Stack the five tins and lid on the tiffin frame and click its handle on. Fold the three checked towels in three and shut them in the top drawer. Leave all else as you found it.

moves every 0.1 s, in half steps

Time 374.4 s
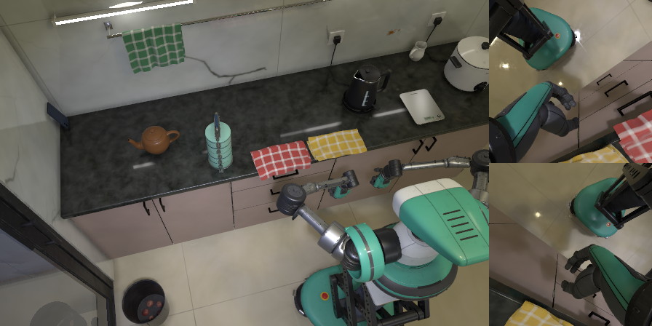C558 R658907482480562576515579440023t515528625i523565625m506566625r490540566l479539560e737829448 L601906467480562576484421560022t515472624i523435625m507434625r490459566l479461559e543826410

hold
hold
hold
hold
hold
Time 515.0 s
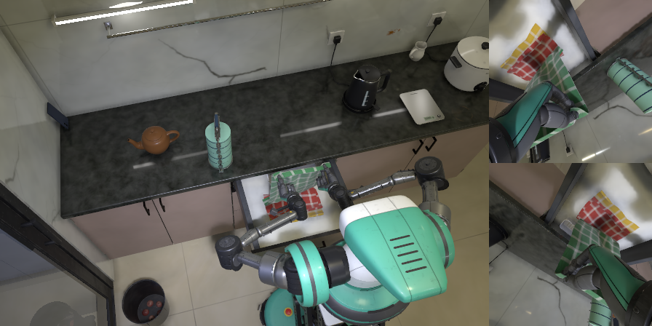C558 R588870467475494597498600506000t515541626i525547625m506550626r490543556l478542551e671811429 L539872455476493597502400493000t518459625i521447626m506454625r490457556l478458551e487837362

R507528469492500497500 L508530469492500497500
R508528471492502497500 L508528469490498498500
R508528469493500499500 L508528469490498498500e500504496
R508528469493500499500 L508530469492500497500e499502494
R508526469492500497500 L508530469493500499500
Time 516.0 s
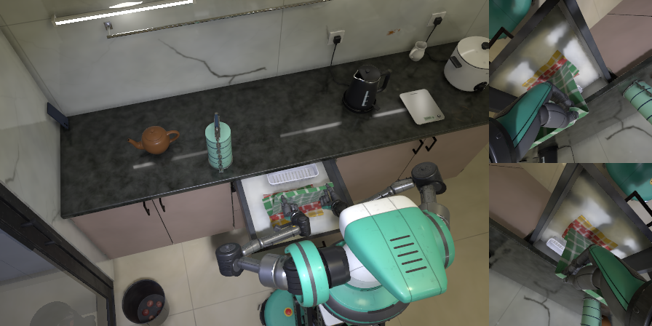C558 R592885451475508596502600492000t515540626i525547625m506550626r490543556l478542551e671818427 L543888439475508597498400507000t518459625i521447626m506454625r490457556l478458551e487840357

R505514484 L505516484495500498500
R503510489497500499500 L503510489
R501506493 L501506493
R501502497 L500502496
hold
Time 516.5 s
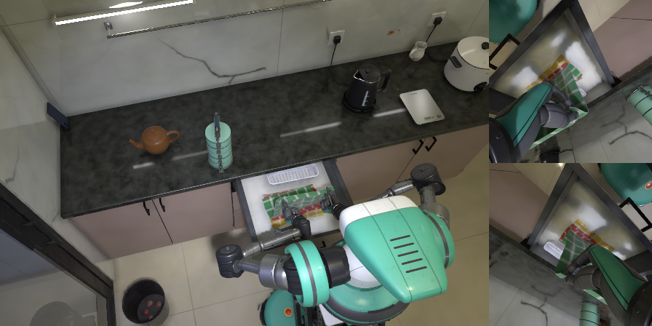C558 R593887448475511596502599490000t515540626i525547625m506550626r490543556l478542551e671820427 L544891436475510596497401510000t519459625i521447626m506454625r490457556l478458551e487841356

hold
hold
hold
hold
hold
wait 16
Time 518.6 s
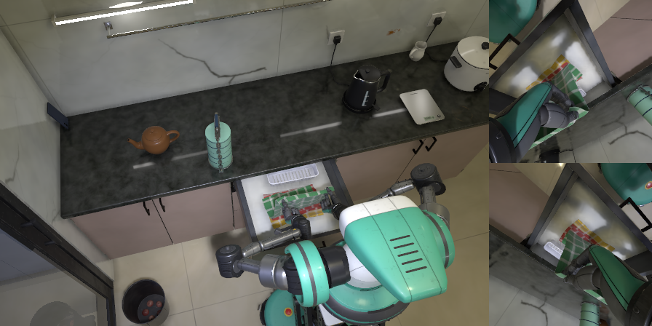C558 R593887448475511596502599490000t515540626i525547625m506550626r490543556l478542551e671820427 L544891436475510596497401510000t519459625i521447626m506454625r490457556l478458551e487841356

hold
hold
hold
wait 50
R499496503 L499496503
R498490505503500501500 L498492505
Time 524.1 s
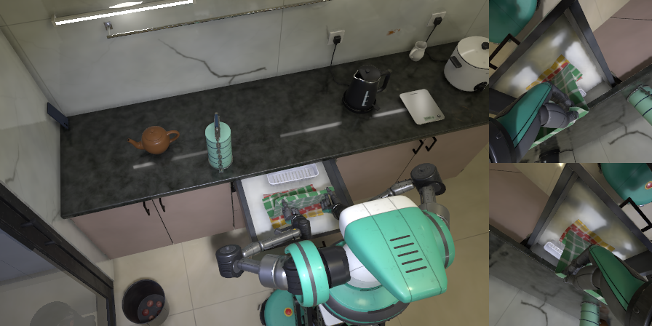C558 R593887448475511596502599490000t515540626i525547625m506550626r490543556l478542551e671820427 L544891436475510596497401510000t519459625i521447626m506454625r490457556l478458551e487841356

R498484510 L498486510503500501500
R498480513503500501500 L497482515505500502500
R497476515505500502500 L496476518505500502500
R496472518508500503500 L495470521505500502500
R496468522508500503500 L494468523508500503500
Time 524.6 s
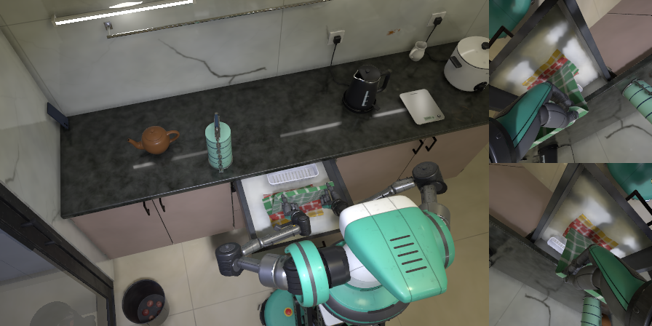C558 R592881452475506597501600494000t515540626i525547625m506550626r490543556l478542551e672817427 L543885440475506597498400506000t519459625i521447626m506454625r490457556l478458551e487840358

R494466523508500503500 L493468526508500503500
R494466523508500503500 L495468525508500503500
R496466522508500503500 L494468523508500503500
R497468520507500501500e497484504 L493470522508500503500
R495472516507500501500e496484505 L494472519507500501500
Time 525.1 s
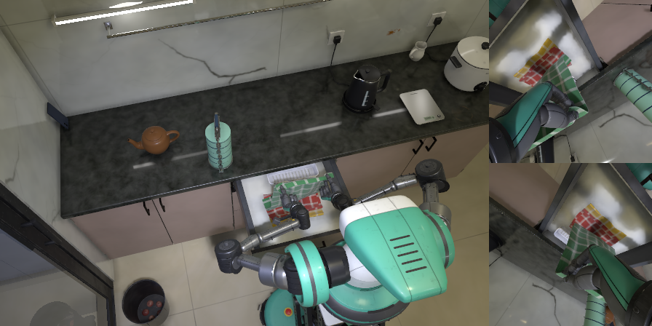C558 R591872458475499597499600501000t515541626i525547625m506550626r490543556l478542551e673813428 L541877447475498597501400499000t519459625i521447626m506454625r490457556l478458551e487838360

R496478513505500502500 L497478515504500500500
R498482513 L497484511503500501500
R500488509503500501500 L497490508503500501500
R500492504 L498492505503500501500
hold
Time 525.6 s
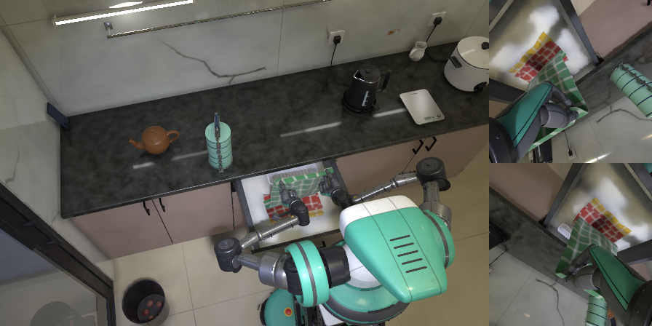C558 R590868461475495597499600505000t515541626i525547625m506550626r490543556l478542551e673811428 L541873450475495597501400495000t519459625i521447626m506454625r490457556l478458551e486837361

L500498500
hold
R500500500
hold
hold
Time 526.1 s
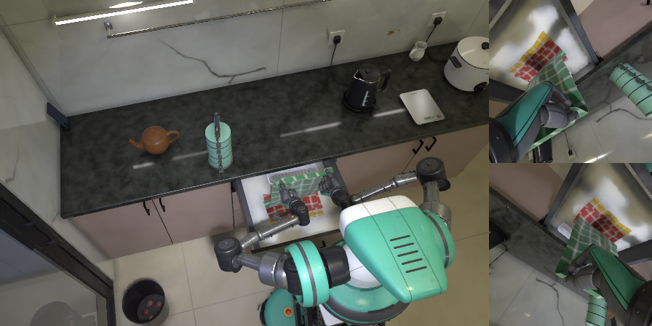C558 R590868461475495597499600505000t515541626i525547625m506550626r490543556l478542551e673811428 L541872450475495597501400495000t519459625i521447626m506454625r490457556l478458551e486837361

hold
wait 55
R502498495
R502498487 L501500502
R503498480
R504498478502502499500 L502500504
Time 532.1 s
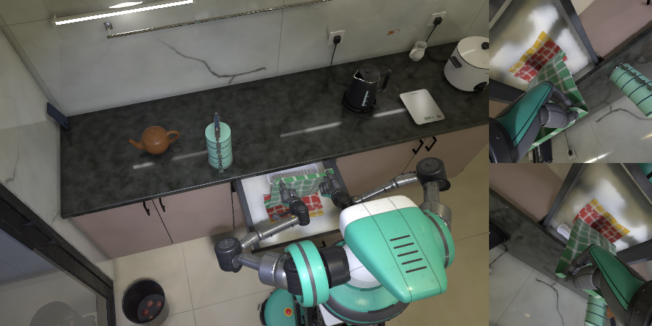C558 R590868459475495597499600505000t515541626i525547625m506550626r490543556l478542551e673812428 L541873450475495597501400495000t519459625i521447626m506454625r490457556l478458551e487837361

R506498477
R504500478 L501500502
R505500484 L501500502
R503500489
R502500495
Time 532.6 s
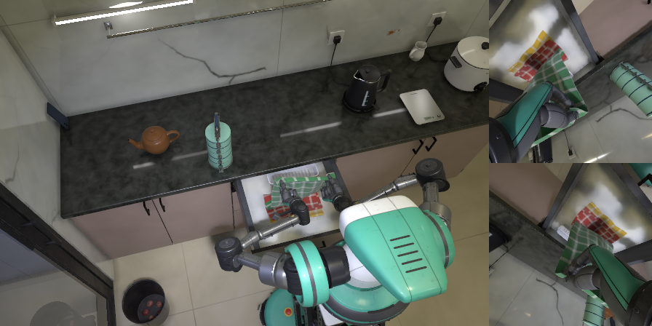C558 R591868454476495597499600505000t515541626i525547625m506550626r490543556l478542551e673813428 L541873450475495597501400495000t519459625i521447626m506454625r490457556l478458551e487837362

hold
hold
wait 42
R501498502 L499498503
R500496504
R497492508 L498496505503498501500
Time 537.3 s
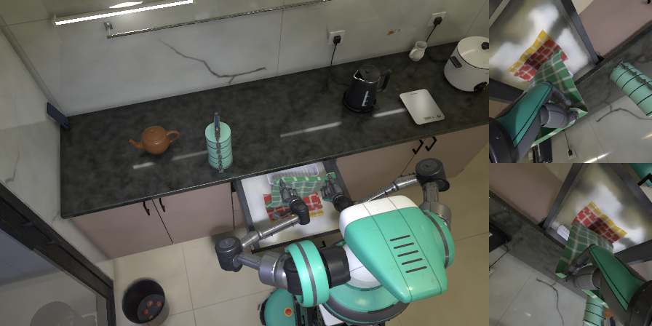C558 R591867455476495597499600505000t515541626i525547625m506550626r490543556l478542551e673813428 L541872451475495597501400495000t519459625i521447626m506454625r490457556l478458551e487837362

R498490513501500502500 L498496505
R495488516 L497494506
R495486521503498501500 L497492508
R495486521 L497492511503500501500
R496486522 L497494511
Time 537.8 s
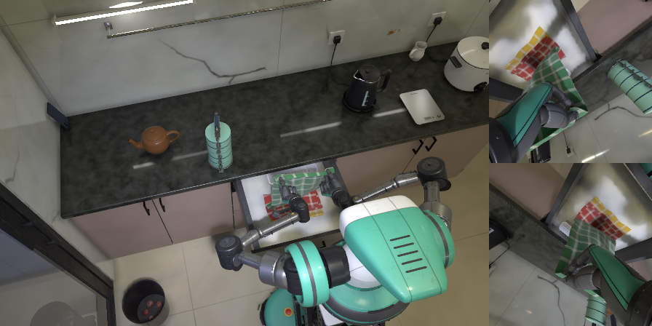C558 R590864459475493597498600507000t515541626i525547625m506550626r490543556l478542551e673811428 L540871453475493596502400493000t519459625i521447626m506454625r490457556l478458551e487837363

R493486522501500502500 L497492511
R493486522503500501500 L498492510502500499500
R494486519 L497492508
R496488518 L497494506503500501500
R498490513 L497494506
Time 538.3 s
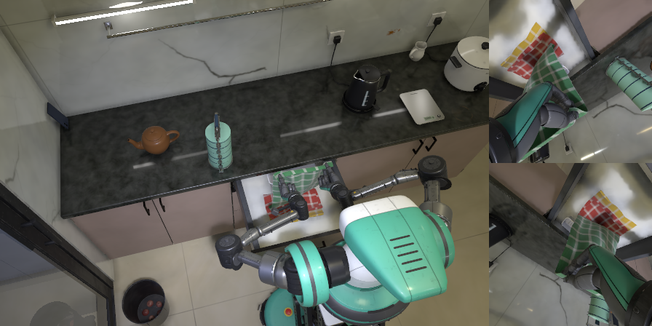C558 R588861465475492597498600508000t515541626i525547625m506550626r490543556l478542551e673809428 L539869456475491596502400491000t519459625i521447626m506454625r490457556l478458551e487836363

R498492510 L498496505
R499494507
R498496505501500502500 L501498502
R499498503
hold
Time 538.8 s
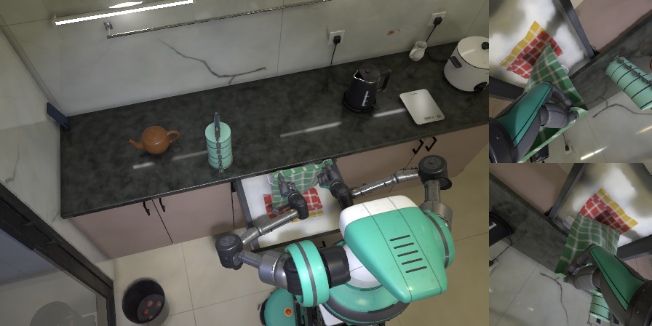C558 R588860466475491596497600508000t515541626i525547625m506550626r490543556l478542551e673808428 L539869456475491596502400491000t519459625i521447626m506454625r490457556l478458551e488836364

hold
hold
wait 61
R499498503 L499498503
R498498505 L498498505
R498498510502500499500 L497496508503500501500
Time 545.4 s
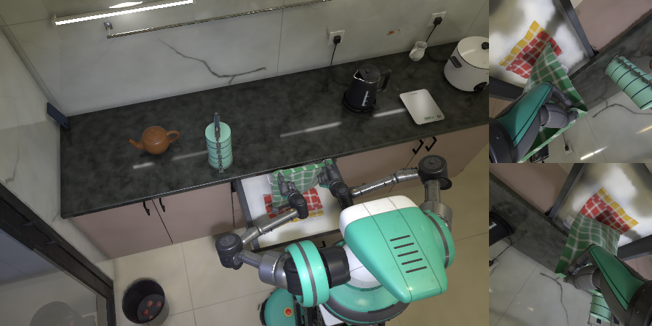C558 R588860467475491596497600508000t515541626i525547625m506550626r490543556l478542551e673808428 L539868457475491596502400491000t519459625i521447626m506454625r490457556l478458551e488836364

R497498515503498501500 L495494512
R496496518503498501500e496492502 L495492516503500501500
R495494521503500501500 L494492519503500501500
R494496523503500501500 L495492521504500500500
R495496525504500500500 L493490522504500500500
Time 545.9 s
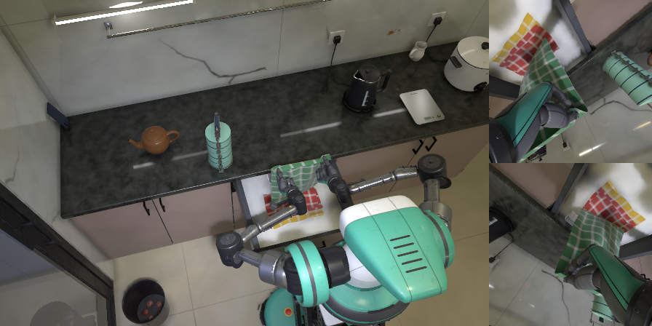C558 R586859473475488596497599511000t515541626i525547625m506550626r490543556l478542551e672807429 L538866462475487596503401488000t519459625i521447626m506454625r490457556l478458551e488835365

R495496525504500500500 L493490522504500503500
R492496524503500501500 L493490522504500503500
R493496526504500503500 L495490521504500500500
R495494525 L493490522504500500500
R494494523503500501500 L494488519
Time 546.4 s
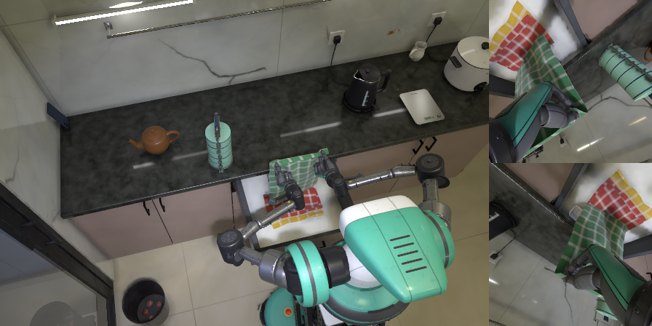C558 R585857480475485596496599515000t515541626i525547625m506550626r490543556l478542551e671807429 L536864468475484595504401484000t519459625i521447626m506454625r490457556l478458551e489835367

R494492523504500500500 L494486519504500503500
R495488521504500500500 L495482516
R496484518504500500500 L496480513503500501500
R497480515503498501500 L497478511503500501500
R497478511504498503500 L497478511503500501500
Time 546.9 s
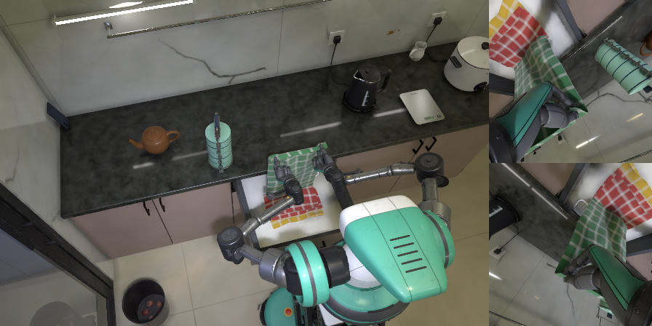C558 R583854485475481595496598518000t515541626i525547625m506550626r490543556l478542551e669806430 L535859472475481595505402482000t519459625i521447626m506454625r490457556l478458551e489833369

R497476508 L497480508503500501500
R498478505503500501500 L498482505
R500482504 L498486505502500499500
R500488504 L498488505
R499492503 L499492503503500501500
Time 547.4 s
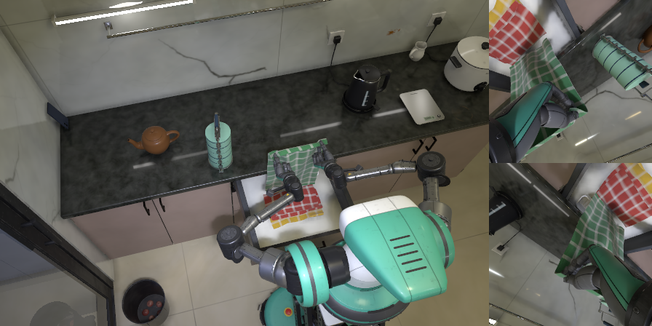C558 R583849486475480595495598520000t515541626i525547625m506550626r490543556l478542551e670804430 L534855474475479595505402480000t519459625i521447626m506454625r490457556l478458551e489832370

R500494500503500501500 L498494501
hold
R500500500
hold
hold
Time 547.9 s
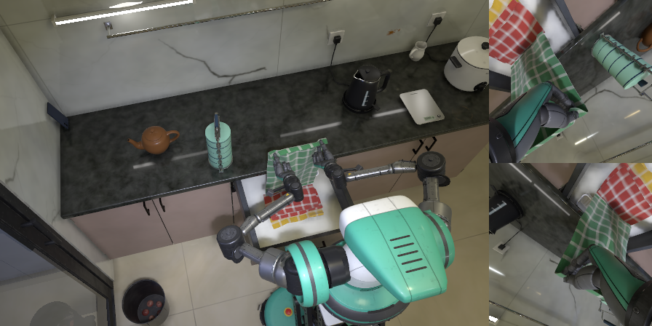C558 R583849486475479594495598521000t515541626i525547625m506550626r490543556l478542551e670804430 L534854474475479594506402479000t519459625i521447626m506454625r490457556l478458551e489832370

hold
hold
hold
hold
hold
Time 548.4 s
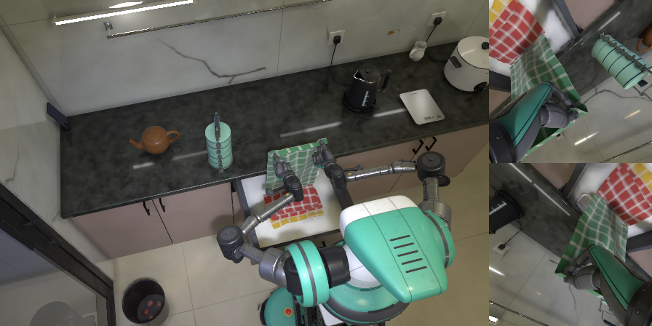C558 R583849486475479594495598521000t515541626i525547625m506550626r490543556l478542551e670804430 L534854474475479594506402479000t519459625i521447626m506454625r490457556l478458551e489832370

hold
hold
hold
hold
hold
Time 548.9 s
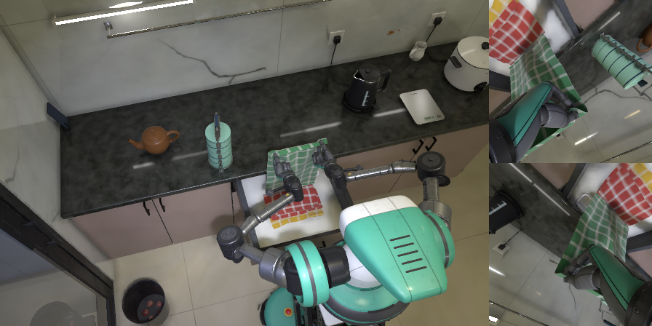C558 R583849486475479594495598521000t515541626i525547625m506550626r490543556l478542551e670804430 L534854474475479594506402479000t519459625i521447626m506454625r490457556l478458551e489832370

hold
hold
hold
hold
hold
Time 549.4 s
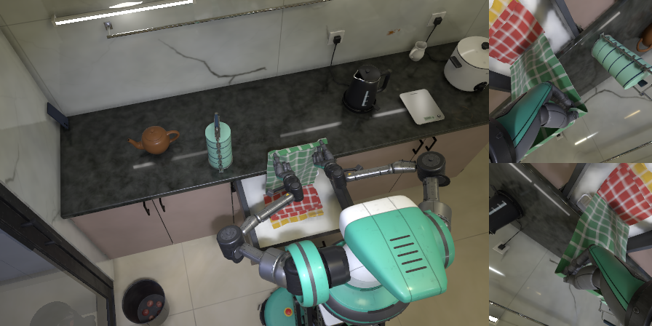C558 R583849486475479594495598521000t515541626i525547625m506550626r490543556l478542551e670804430 L534854474475479594506402479000t519459625i521447626m506454625r490457556l478458551e489832370

hold
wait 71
R501502497 L501502497
R502506495497502499500 L502506495
R503510489 L503512492497500499500
R503514485 L503516489
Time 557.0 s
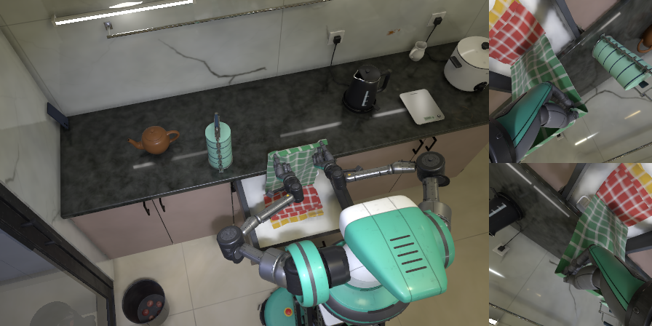C558 R583850485475480595495598520000t515541626i525547625m506550626r490543556l478542551e670805430 L534856473475479595505402480000t519459625i521447626m506454625r490457556l478458551e489832370

R506518481497500499500e500502500 L506520486497500499500
R506520477496500500500 L508524480497500499500e497502495
R507520474496500500500 L508524476497502499500
R508520471495502498500 L507520474495500498500
R507518469495502498500 L508520471493500499500
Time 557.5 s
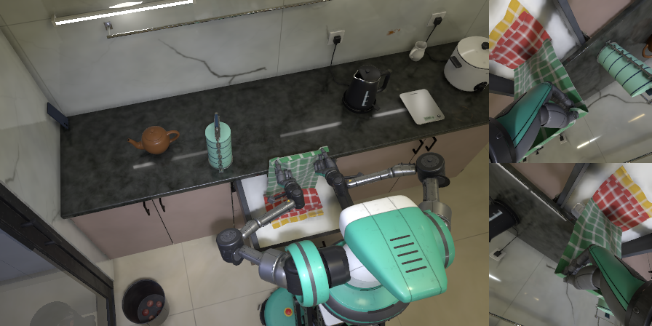C558 R585855479476484596496599516000t515541626i525547625m506550626r490543556l478542551e670806430 L536862467475483595504401483000t519459625i521447626m506454625r490457556l478458551e488834368

R507518469495500498500 L508518469495500498500
R508518471495500498500 L507518469495500498500
R508520471495500498500 L508520471495500498500
R508522471493500499500 L507522474495500498500
R507522474493500499500 L507522474495500498500
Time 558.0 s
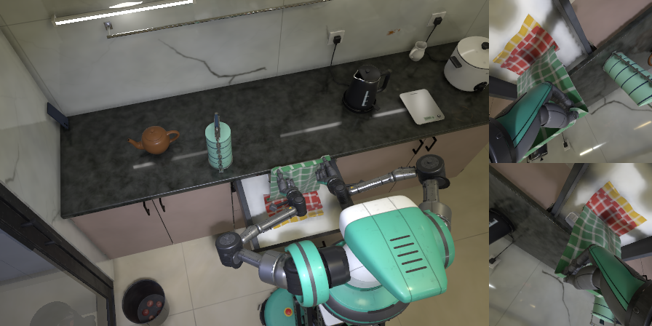C558 R587861471476489596497599511000t515541626i525547625m506550626r490543556l478542551e671808429 L538868460475488596503401489000t519459625i521447626m506454625r490457556l478458551e488835365

R507524474495500498500 L507522474493500499500
R507524474495500498500 L507524474493500499500
R507522474495500498500 L507524474493500499500
R507522474493500499500 L507522474495498498500
R507524474493500499500 L507524474495498498500
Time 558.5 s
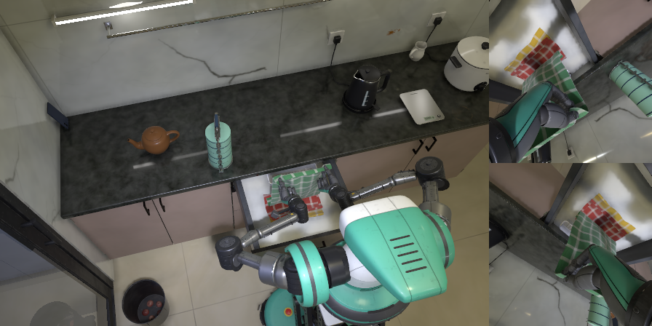C558 R588868464475495597499600505000t515541626i525547625m506550626r490543556l478542551e672811428 L540874453475494597501400495000t519459625i521447626m506454625r490457556l478458551e487837362

R507524474495500498500 L507524474495500498500
R507522474495500498500 L507524474493500499500
R507522474493500499500 L507524474492500497500
R507522474493500499500 L507522474494500497500
R507522474495500498500 L507522474495500498500
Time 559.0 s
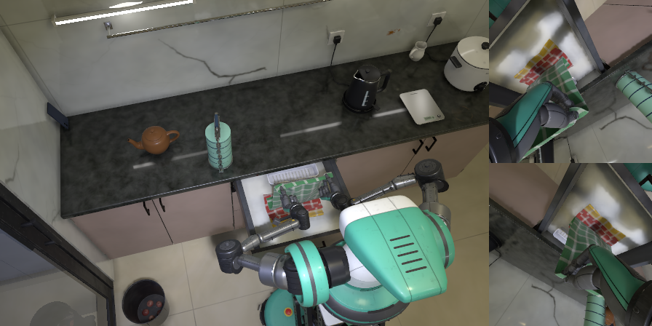C558 R590874457475501597500600499000t515541626i525547625m506550626r490543556l478542551e672814428 L542881446475501597499400501000t519459625i521447626m506454625r490457556l478458551e487839360

R507524474495500498500e494506501 L507524474493500499500
R507524474492500497500 L507524474493500499500
R507522474492500497500 L507522474495500498500
R507522474495500498500 L507522474495500498500
R506520477495502498500 L505520475495500498500
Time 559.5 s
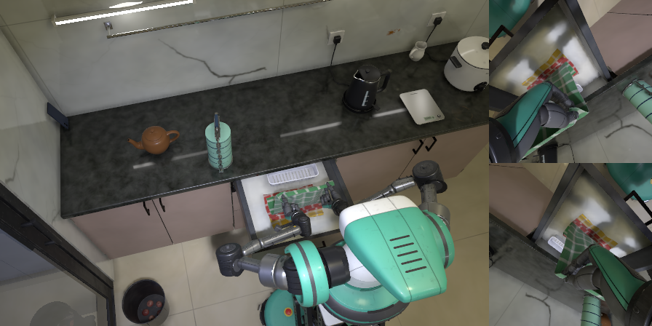C558 R592881450475507597502600493000t515541626i525547625m506550626r490543556l478542551e672817427 L544887438475507597498400506000t519459625i521447626m506454625r490457556l478458551e488841357

R505518479 L505518479495500498500
R502514483496500500500 L503514485496500500500
R502512487 L502512487496500500500
R503508492497500499500 L502508490
R503504494 L501506493
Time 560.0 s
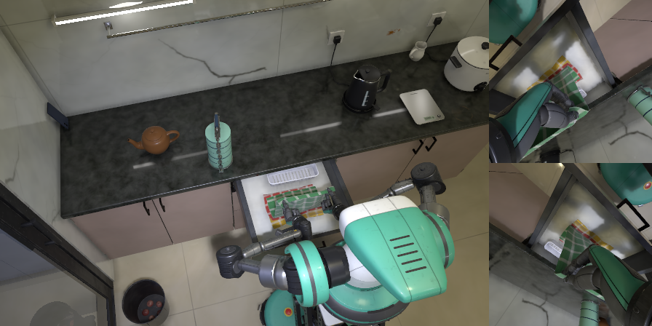C558 R593885446476510596503599490000t515541626i525547625m506550626r490543556l478542551e671819427 L545891434475510596497401510000t519459625i521447626m506454625r490457556l478458551e488842356

R501502497
L500500500
hold
hold
hold
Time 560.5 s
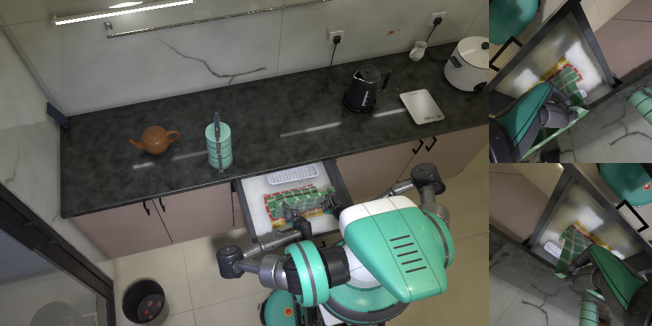C558 R593885446476511596503599490000t515541626i525547625m506550626r490543556l478542551e671819427 L545892434475510596498401510000t519459625i521447626m506454625r490457556l478458551e488842356

hold
hold
hold
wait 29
R499500503 L500500504
R497500508 L498502510
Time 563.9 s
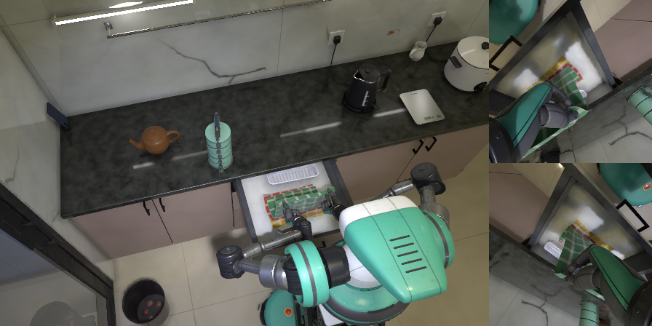C558 R593885446476511596503599490000t515541626i525547625m506550626r490543556l478542551e671819427 L545892435475510596498401510000t519459625i521447626m506454625r490457556l478458551e488842356

R497502515498500501500 L495502516497500499500
R496504522 L495504521
R493508531497498499500 L494508528497500499500
R492512533496498500500 L492512533496500497500
R491514534496500500500 L492514536495500498500
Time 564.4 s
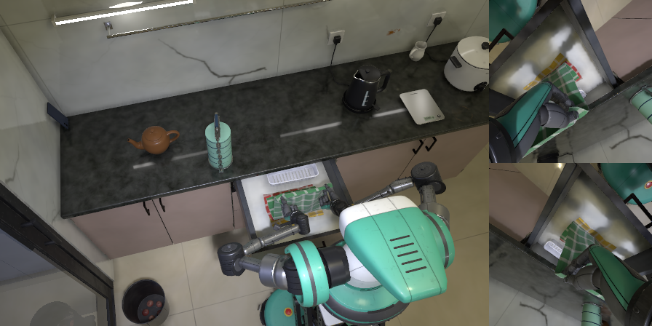C558 R591887453475513596503599487000t515540626i525547625m506550626r490543556l478542551e671818427 L543894442475513596496401513000t519459625i521447626m506454625r490457556l478458551e489842358

R492516536495500498500 L489516535495500498500
R492518536495500498500 L491518534495500498500
R492518536495500498500 L492520533495500498500
R492522531493500499500 L492522533495502498500
R492524529493500499500 L492524531495502498500
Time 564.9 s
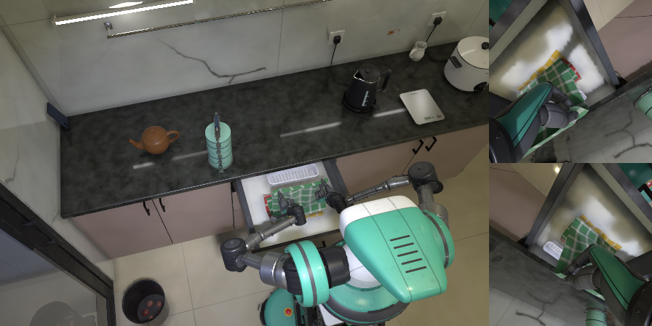C558 R589893463476518595504598482000t515540626i525547624m506550626r490543556l478542551e668819428 L541900451476518595495402517000t519459625i521447626m506455625r490457556l478458551e491842362

R492526529493500499500 L492526529492500497500
R494528528493500499500 L493528526492500497500
R493528526492498497500 L493528526492500497500
R493528526492498497500 L493528526492500497500i499517493
R495524525493500499500 L495524525492500497500
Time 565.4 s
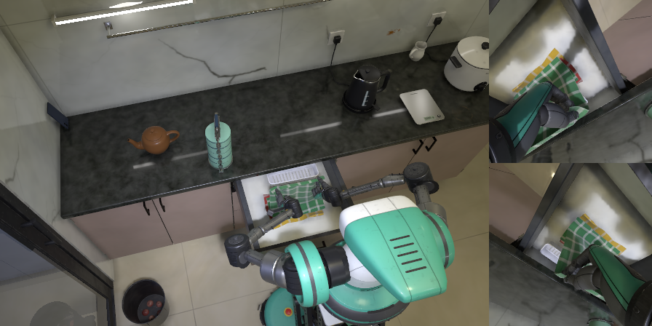C558 R587901470476525594506597476000t514540626i525547624m506550625r490543556l478542551e664820428 L539908458476525594493403524000t519459625i521447626m506455625r490457556l478458551e495843367

R495522521493500499500 L493522522493500499500
R496518518495500498500 L495518516
R498512513496500500500 L498514513496500500500
R497508508 L499510507
R498506505497500499500e492494502 L498504505497500499500
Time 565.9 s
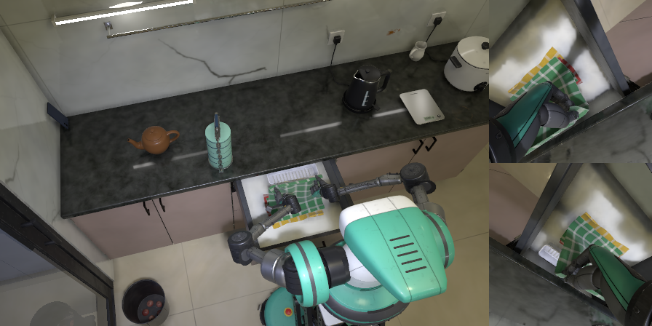C558 R586905474476529593507596472000t514540626i525547624m506550625r490543556l478542551e662822428 L538912462476529593493404528000t519459625i521447626m506455625r490457556l478458551e498844370

L498502501
hold
hold
hold
L500500500
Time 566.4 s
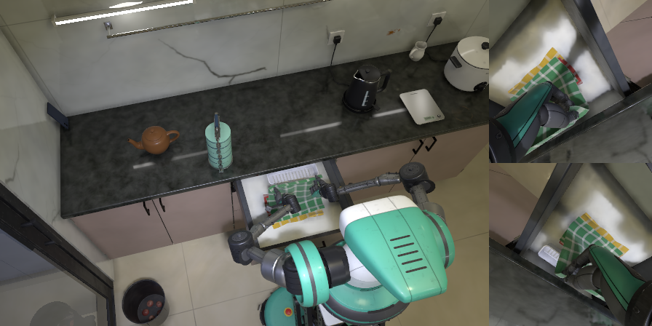C558 R586906474476529593507596471000t514540626i525547624m506550625r490543556l478542551e661821429 L538912462476530592493404529000t519459625i521447626m506455625r490457556l478458551e498843370

hold
hold
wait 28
R499502503 L499502503
R499506507498500501500 L498506505499500498500
R498512513496500500500 L498510510497502499500
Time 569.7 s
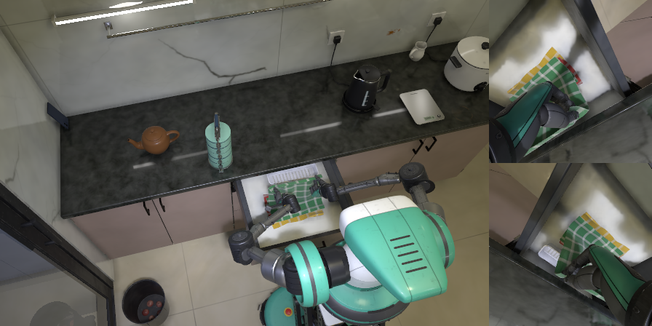C558 R586906475476530592507595471000t514540626i525547624m506550625r490543556l478542551e660821429 L537913463476530592492405529000t519459625i521447626m506455625r490457556l478458551e499844370

R497518515495500498500 L497514515496502500500
R495522521495500498500 L496520518495500498500
R495526525493500499500 L493524522495500498500
R493530526493500499500 L494526523495500498500
R492530529493500499500 L495526525493500499500
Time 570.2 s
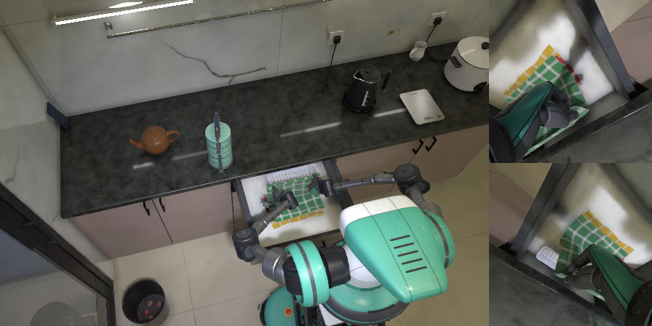C558 R584913480477535591508594466000t514540626i525547624m506550625r490543556l478542551e656824428 L536919468477534591492406533000t519459625i521447626m506455625r490457556l478458551e503844374

R492530529493500499500 L495526525492500497500
R494530528495500498500 L494526523494500497500
R493530526495500498500 L494528523495500498500
R491530527 L494528523
R493532526 L494528523497500499500
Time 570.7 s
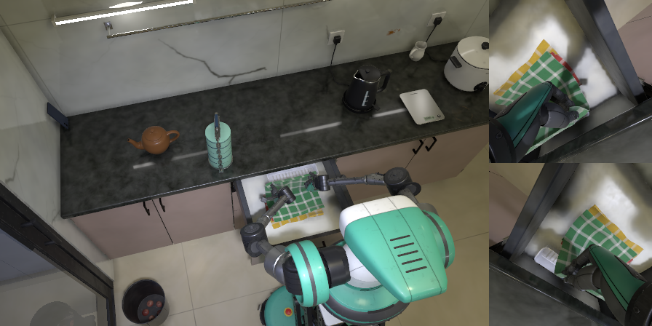C558 R582922488478540589510592461000t514540626i525546624m506550625r490543556l478542551e647828427 L535927475477539589490408538000t519459625i521447626m506455625r490457556l478458551e510845379

R496534522 L495530521497500499500
R498536513497500499500 L496530518
R500532500496500500500 L496532513497500499500
R503524480493498499500 L497530504496500500500
R509514466492500497500 L503528492495500498500
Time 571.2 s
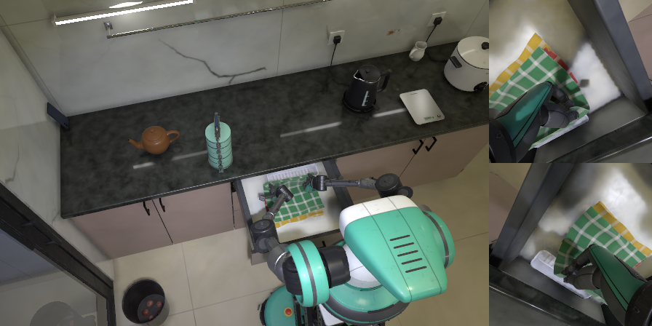C558 R582931489477543587510590458000t514540626i525546624m506550625r490543556l478542551e641834424 L533935479477541588490409540000t519459625i521447626m506455625r490457556l478458551e520847383

R511512460492500497500 L507520478492500497500
R511512460492500497500 L508512469492500497500
R510514459493500499500 L507508465492500497500
R511514460495500498500e513496504 L507510465492500497500
R511514460495500498500 L508510464492500497500
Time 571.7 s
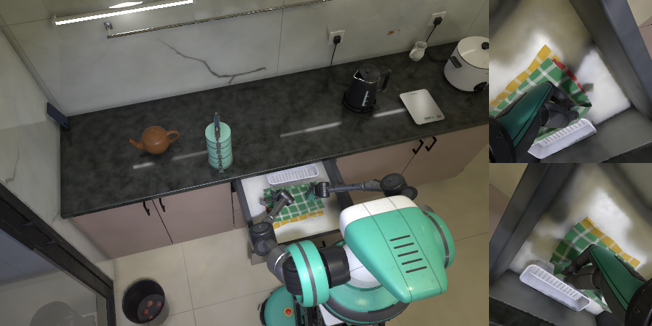C558 R585934478478549584512587453000t514540626i525546624m506550625r490543556l478542551e646834424 L536939471479548585488412546000t519459625i521448626m506455625r490457556l478458551e517849380

R512514462492500497500 L508510464490500498500
R512518462490500498500 L509510466490500498500
R508520464492500497500 L508512469492500497500
R508520467492500497500 L508514471492500497500
R506516472492500497500 L505512475493500499500
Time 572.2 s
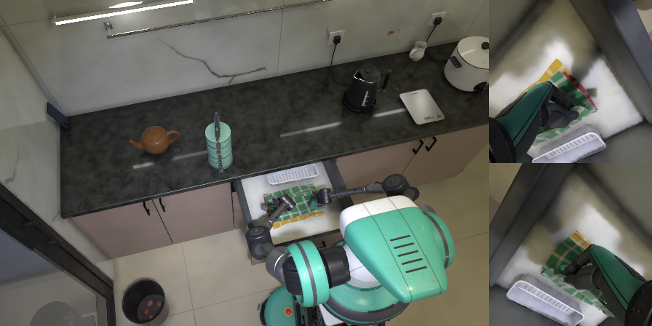C558 R587939469479555581514583447000t514540626i525546624m506550625r490543556l478542551e648835424 L538943462480555581486416553000t519459625i521448626m506455625r490457556l478458551e514850377

R507514478493500499500 L505510479493500499500
R504510482496500500500 L502508483495500498500
R502508487497500499500 L502506487
R503504492 L501502493497500499500
L501500497
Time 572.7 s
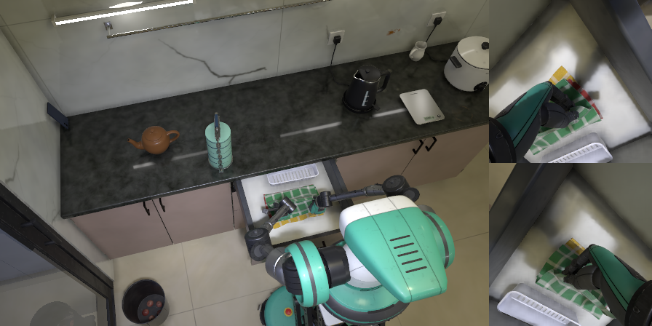C558 R588942464479558579515581443000t514540626i525546624m506550625r490543556l478542551e649836423 L539945458480559579485419557000t519459625i521448626m506455625r490457556l478458551e513851376

hold
R500500500
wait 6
L500500500
hold
R501502497497500499500 L501500497
R503508489495502498500 L502502490496500500500
